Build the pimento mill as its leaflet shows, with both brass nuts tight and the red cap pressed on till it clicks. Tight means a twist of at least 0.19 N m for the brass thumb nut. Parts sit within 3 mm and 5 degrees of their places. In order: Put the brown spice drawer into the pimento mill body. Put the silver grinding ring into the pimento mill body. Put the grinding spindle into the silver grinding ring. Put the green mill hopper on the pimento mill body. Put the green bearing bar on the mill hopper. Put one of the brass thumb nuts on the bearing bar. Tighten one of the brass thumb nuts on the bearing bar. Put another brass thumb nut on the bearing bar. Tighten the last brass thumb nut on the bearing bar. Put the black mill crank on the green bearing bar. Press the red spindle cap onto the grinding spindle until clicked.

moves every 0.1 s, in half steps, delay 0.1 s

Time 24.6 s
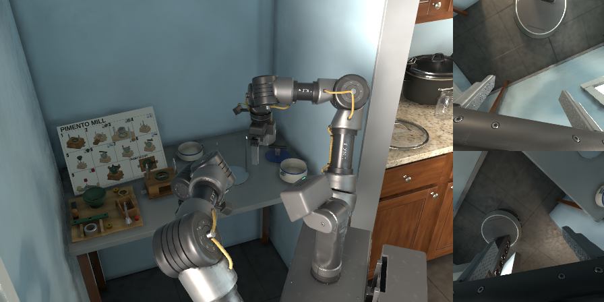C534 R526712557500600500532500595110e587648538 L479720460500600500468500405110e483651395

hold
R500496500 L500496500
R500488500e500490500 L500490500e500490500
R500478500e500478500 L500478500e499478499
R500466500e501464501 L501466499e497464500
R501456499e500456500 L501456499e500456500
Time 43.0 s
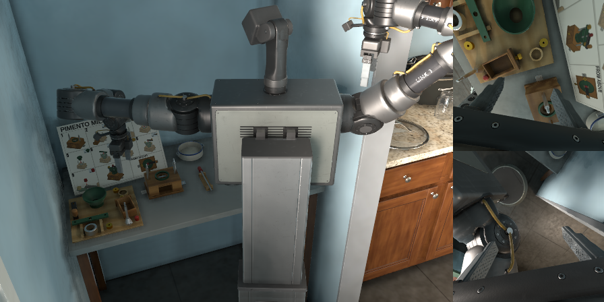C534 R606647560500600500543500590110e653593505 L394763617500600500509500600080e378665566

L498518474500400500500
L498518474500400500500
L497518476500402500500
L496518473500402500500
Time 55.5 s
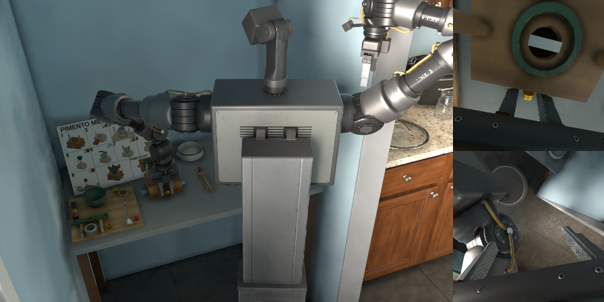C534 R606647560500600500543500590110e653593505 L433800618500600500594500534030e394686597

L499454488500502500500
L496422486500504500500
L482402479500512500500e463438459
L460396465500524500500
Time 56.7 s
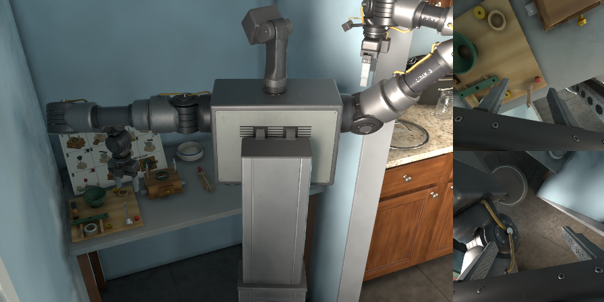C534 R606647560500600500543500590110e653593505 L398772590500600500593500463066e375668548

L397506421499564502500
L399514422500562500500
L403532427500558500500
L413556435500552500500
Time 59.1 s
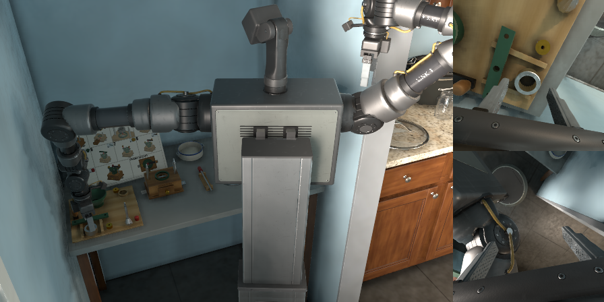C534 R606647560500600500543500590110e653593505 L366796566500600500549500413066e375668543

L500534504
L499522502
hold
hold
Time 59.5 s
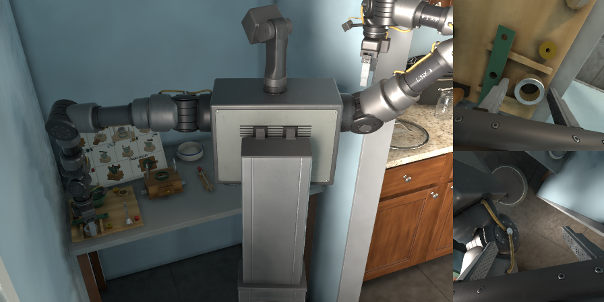C534 R606647560500600500543500590110e653593505 L366800567500600500549500413066e375671549

L502498496500500500460
L503500499500500500460
L502500501500500500460
L499500502500500500460
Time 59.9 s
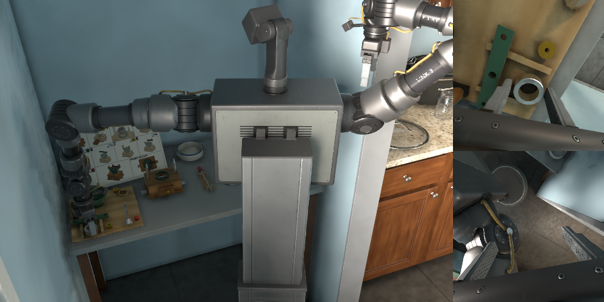C534 R606647560500600500543500590110e653593505 L366800567500600500549500413049e375671549

L500500500500500500490
L500500500500500500490
L501500498500500500490
hold
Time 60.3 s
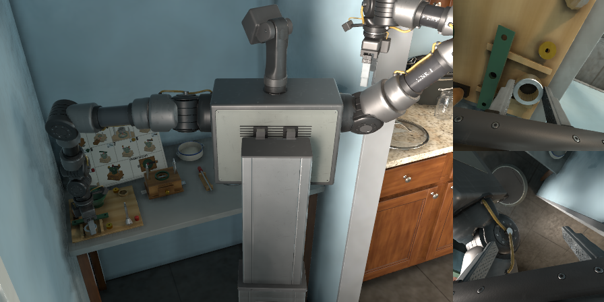C534 R606647560500600500543500590110e653593505 L366800567500600500549500413047e375671549

hold
L500500500
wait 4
L498500499
hold
L499500497
hold
hold
L500482500
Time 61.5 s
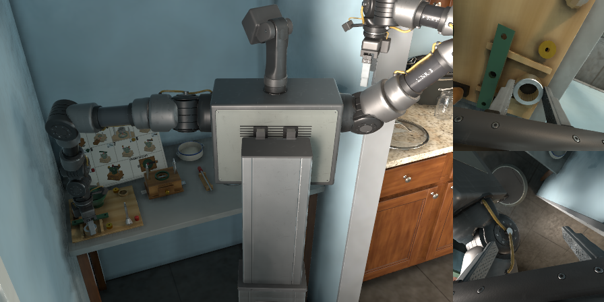C534 R606647560500600500543500590110e653593505 L366800566500600500549500413047e375671549

L500462500
L500500500
L501518498
hold
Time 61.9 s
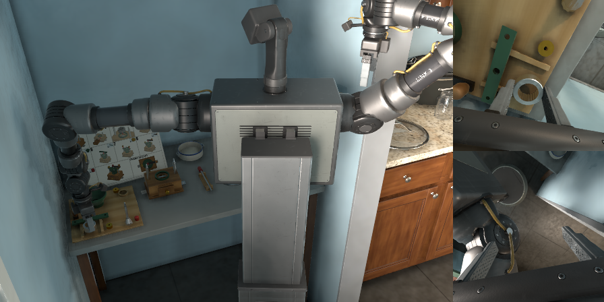C534 R606647560500600500543500590110e653593505 L366799566500600500549500413047e375670548

hold
hold
hold
R499498502504498500500
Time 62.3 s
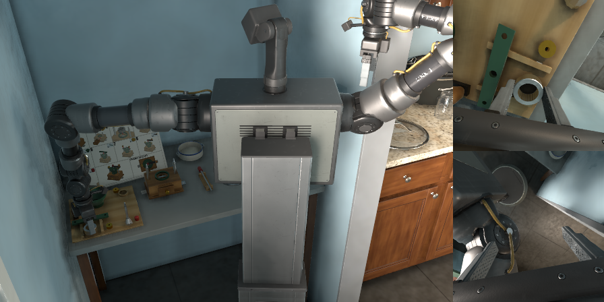C534 R606647560500600500543500590110e653593505 L365800566500600500549500413047e375670548

R488486526520492504500
R470464556545484509500
R450438575569476512500
R440418572577472514500
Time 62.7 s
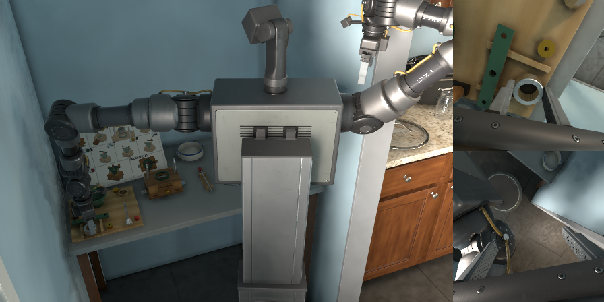C534 R603644565497599513538489592110e654594504 L366800566500600500549500413047e375670548

R445416552565476515500
R462442527540484510500 L501498498
R484474512519492506500
hold
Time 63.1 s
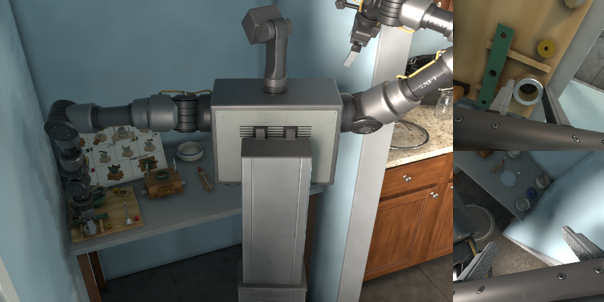C534 R593629576484584552527453584110e656598499 L366799566500600500549500413047e375670548

R501500503
hold
hold
L501486498
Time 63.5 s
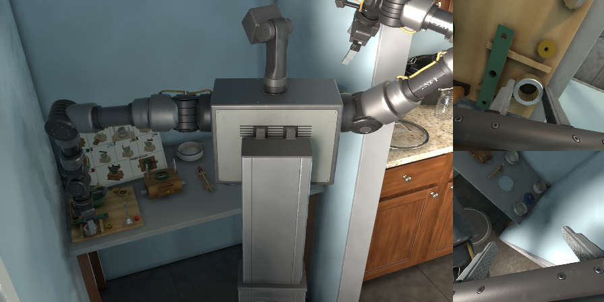C534 R593629576483583553526452584110e656598499 L366800566500600500549500413047e375670548

L501466498
Re500500500 L500432500e499460438
L502400501
L508376507
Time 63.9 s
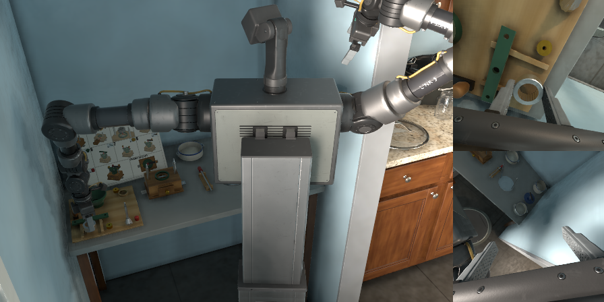C534 R592629577483583553526452584110e656598499 L366793566500600501549500413047e375667541

L517368518
L534378539
L553396558
L572426582e496502520
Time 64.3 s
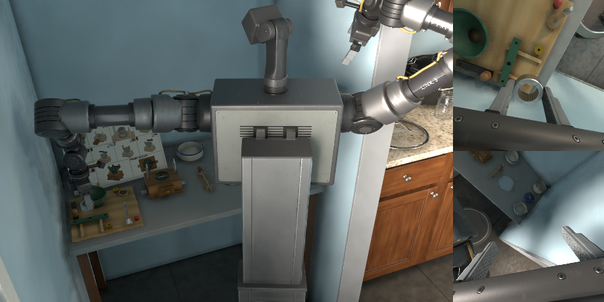C534 R593629576483583553527452584110e656598499 L369769569500600501549501413047e377656526

L584454598e489526553
L591478604
L593492605
L595498606
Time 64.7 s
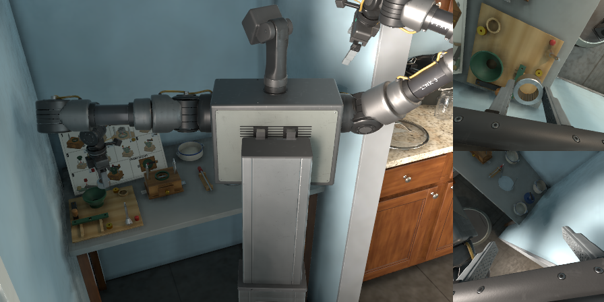C534 R593629576483583553527452584110e656598499 L386758589500600500549500413047e375660540

L593500605
L594500603
L594500603
L591508604e533536632
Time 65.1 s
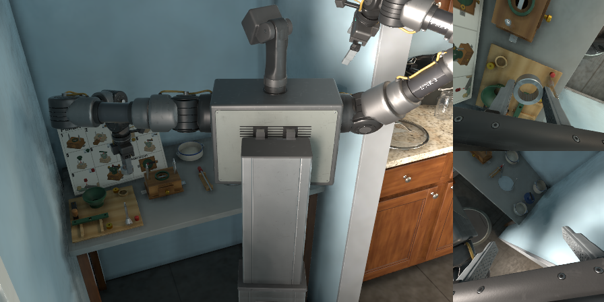C534 R592629576483583553526452584110e656598499 L404758610500600500549500413047e377669564

L591520601e544526633
L582544592e551526623
L572570578500502500500e553536604
L548586553
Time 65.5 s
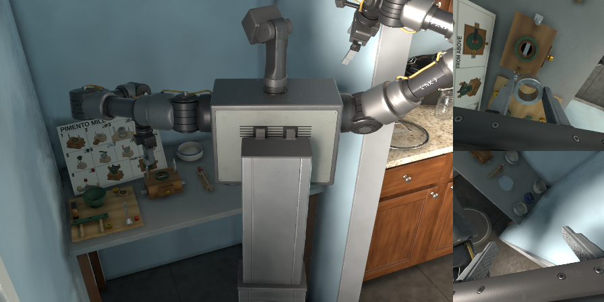C534 R593629576483583553526452584110e656598499 L421764629500600500549500413047e387676588

L527590530
L509570509
L500548500
L497524496
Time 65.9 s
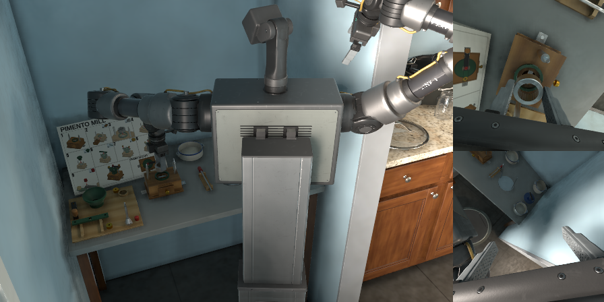C534 R593629577483583553527452584110e656598499 L427779635500600499549499413047e391682595

hold
hold
hold
hold
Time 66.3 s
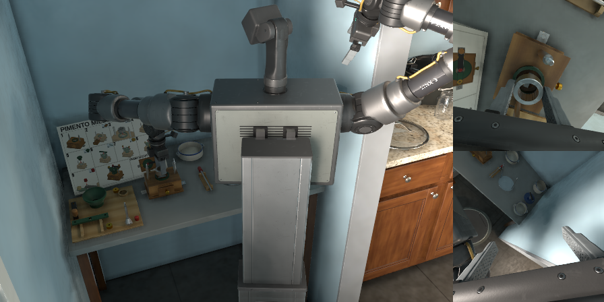C534 R593629576483583553526452584110e656598499 L426782635500600500549500413047e392684594

L500504500
L502508501
L502512501
L502510501
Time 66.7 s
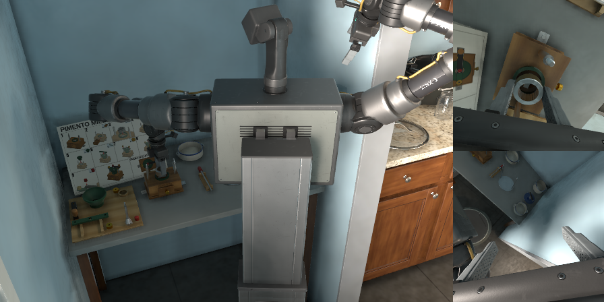C534 R592629576483583553526452584110e656598499 L427783635500600500549500413047e392685595

L500508500
L500506500
L499504497
L500502496
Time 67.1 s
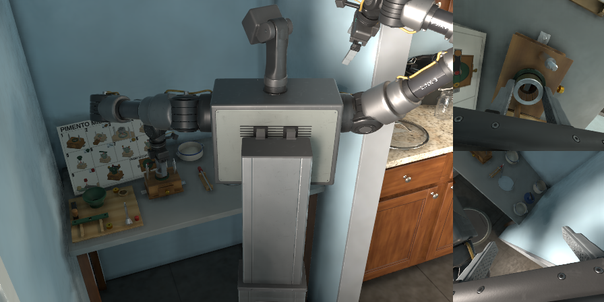C534 R593629576483583553527452584110e656598499 L427785635500600500549500413047e393685595

L502500496
L504500500
L504500502
L500498504
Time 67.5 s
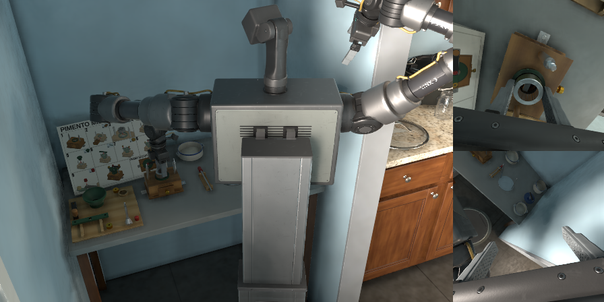C534 R593629576483583553526452584110e656598499 L427785635500600500548500413047e393686595

L496498503
hold
L499502497
L501502498
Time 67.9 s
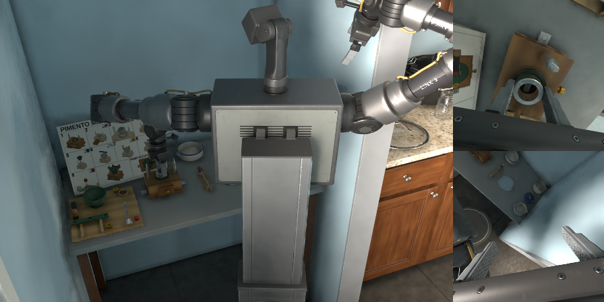C534 R593629576483583553526452584110e656598499 L427785635500600500549500413047e393686595

hold
hold
hold
L501504498
L501508498
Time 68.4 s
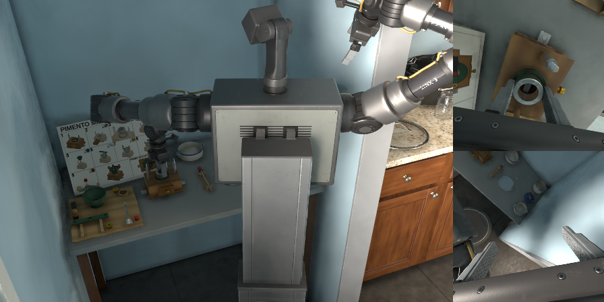C534 R593629576483583553526452584110e656598499 L427786635500600500549500413047e393686595

hold
L500504500500500500511
hold
hold
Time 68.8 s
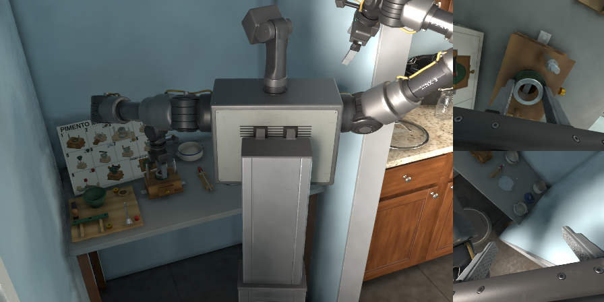C534 R593629576483583553526452584110e656598499 L427787635500600500549500413053e393686595

L500500500
hold
hold
L500482500
L498460495
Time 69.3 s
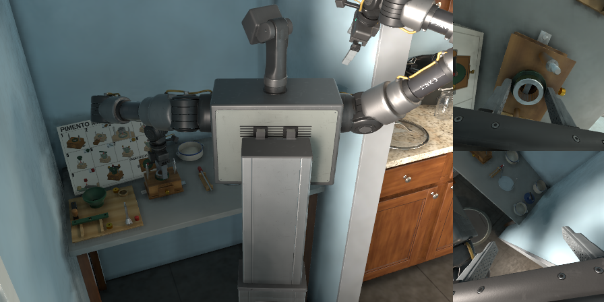C534 R593629576483583553526452584110e656598499 L427787635500600500549500413058e393687595

L493426483500498500500
L482404465499496502500
L468404437500494500500
L456420408500492500500
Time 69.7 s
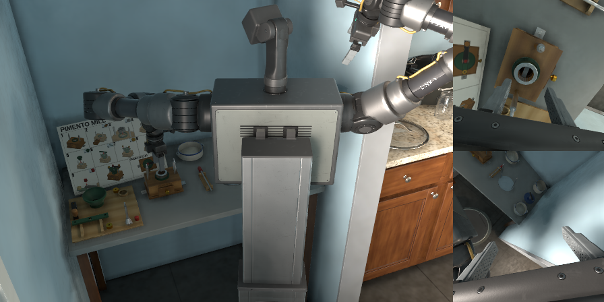C534 R593629577483583553527452584110e656598499 L424770629500600500550500414058e386678587

L446448386500490500500
L440472376498490499482
L438490371498488499500
L439500374498488499500
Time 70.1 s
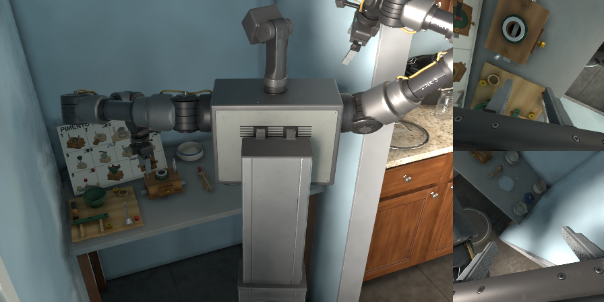C534 R593629576483583553526452584110e656598499 L414763609500600500555500417046e379672570

L441510375499488502500
L442522380500490500500e492458380
L454536400500492500500e498472410
L465550426500494500500
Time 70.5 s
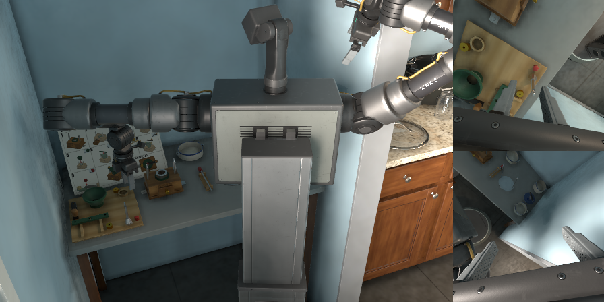C534 R593629576482583553527452584110e656598499 L402767582500600500562500422040e375662540

L481548460
L491538486
L500520500
hold
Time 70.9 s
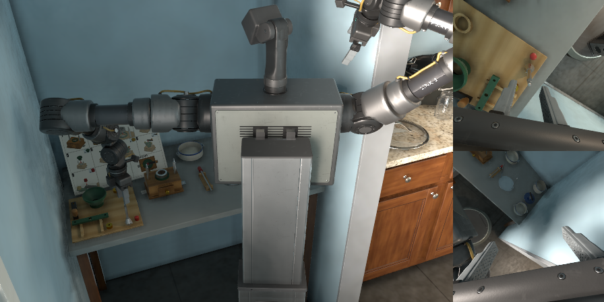C534 R592629576483583553526452584110e656598499 L399774577500600500563500422040e375662539

hold
hold
hold
L500512500
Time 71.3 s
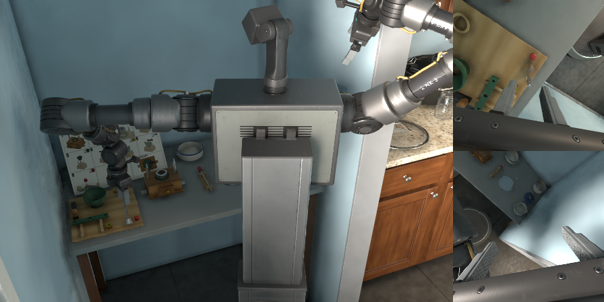C534 R593629576483583553526452584110e656598499 L399774577499600500563501422040e375662539

L501528498
L501544498
L501550498
L500542500
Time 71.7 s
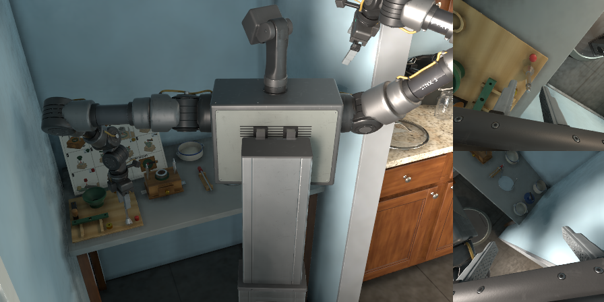C534 R593629576483583553526452584110e656598499 L399781577499600500563500422040e375664542

L500530500
hold
L501506498
hold
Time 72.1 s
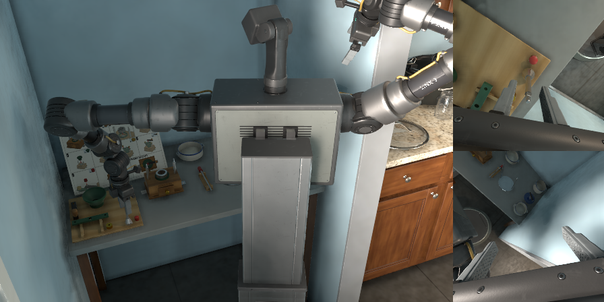C534 R592629576483583553526452584110e656598499 L399786577500600500563500422040e375667547

L500500500500500500460
hold
hold
hold
hold
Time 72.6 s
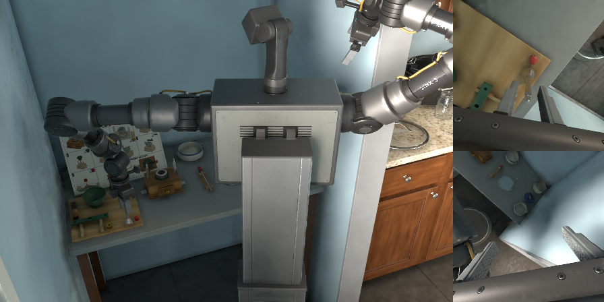C534 R593629576483583553526452584110e656598499 L399786577500600500563500422026e375667547

hold
hold
hold
L502484501
L503464504
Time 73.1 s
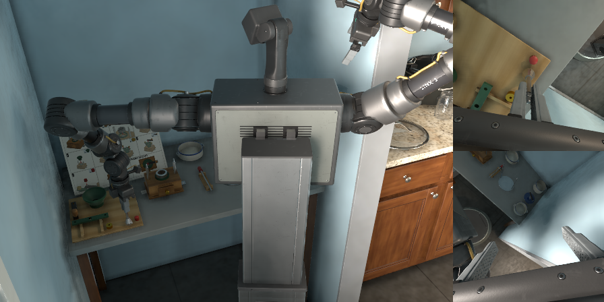C534 R592629576483583553526452584110e656598499 L399785577500600500563500422009e375667547

L508430515
L516408529
L529404556500504500500
L539418583498506499500
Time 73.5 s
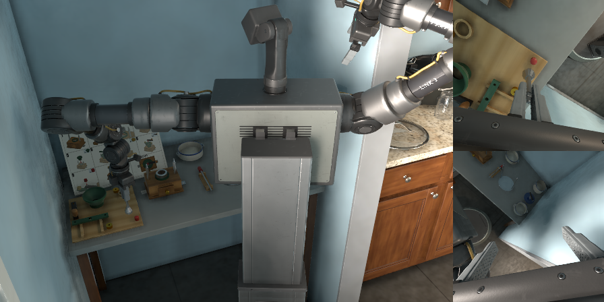C534 R592629576483583553526452584110e656598499 L401772581500600500563500422009e375663542

L549444606498508499500
L554468618498508499500
L556488624500508500500
L559496623500508500500e529532632
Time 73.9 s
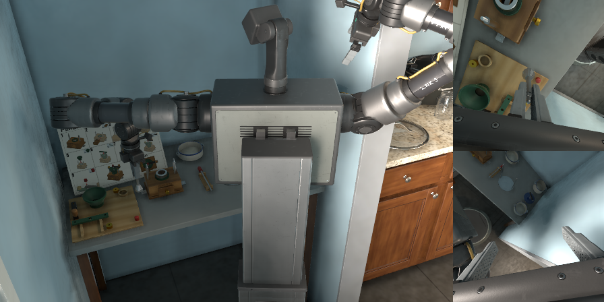C534 R592629577483583553526452584110e656598499 L412762604500600500558499419009e377669561

L560500621502510501500e539524630
L555500616502510501500e547518623
L550504600e545512602
L542506582500506500500e541502584
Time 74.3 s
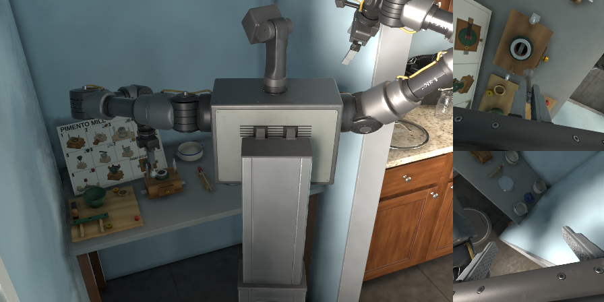C534 R593629576483583553526452584110e656598499 L423762627500600499554499416009e385673585

L527510555
L512512532
L505510512
hold
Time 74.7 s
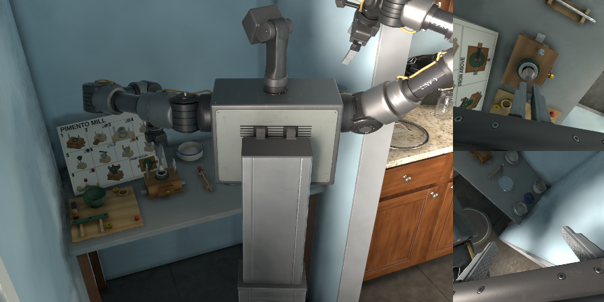C534 R593629577483583553527452584110e656598499 L426764635500600499552499415009e389674593

hold
hold
hold
L500506500
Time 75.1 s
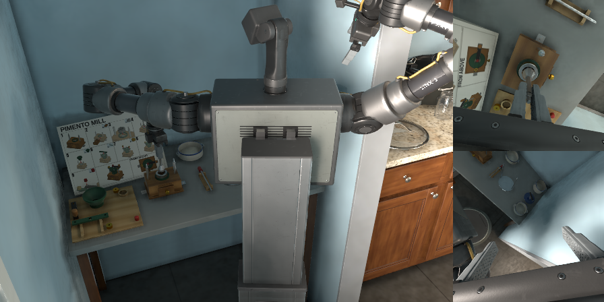C534 R593629576483583553526452584110e656598499 L427765635500600500552500415009e389674594

L499512497
L499512497
L498508499
L500504500
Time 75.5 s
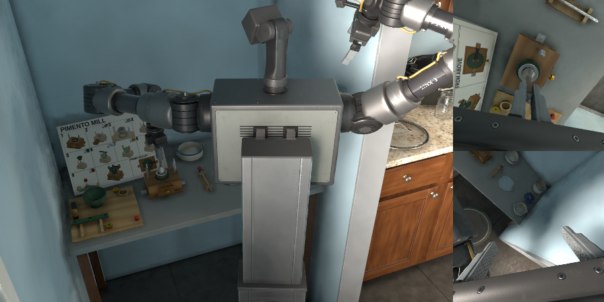C534 R593629576483583553526452584110e656598499 L426767635500600500552500415009e390675594

hold
L503500499
hold
hold
L501498503
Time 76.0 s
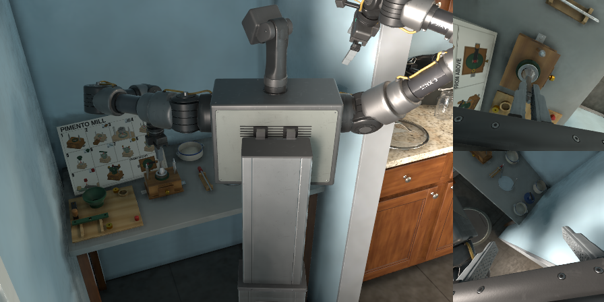C534 R593629576483583553526452584110e656598499 L427767635500600500552500415009e390675594

L499500502
hold
hold
L501502498
hold
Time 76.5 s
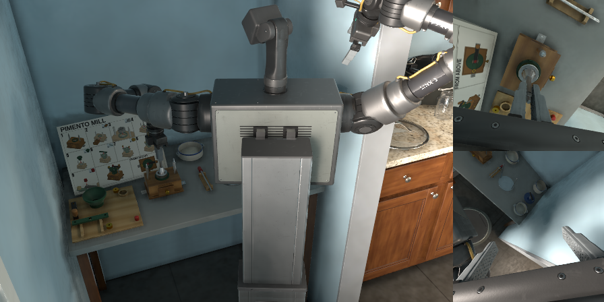C534 R593629576483583553526452584110e656598499 L426768635500600500552500415009e390675594

hold
hold
L500508500
L502518501
